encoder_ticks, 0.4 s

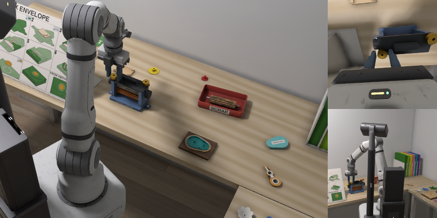R joints -39 15 115 0 50 -162, 405 282 114, 0 0 -100, 36 -93 0, 35. Torso joints 401. Base. Camera -347 -748 1205, 50 50 -70, 74 -67 6
1602,2217,3361,2050,2616,201,35,401,0,0,2048

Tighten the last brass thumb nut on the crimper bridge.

1602,2216,3361,2049,2617,169,13,401,0,0,2048
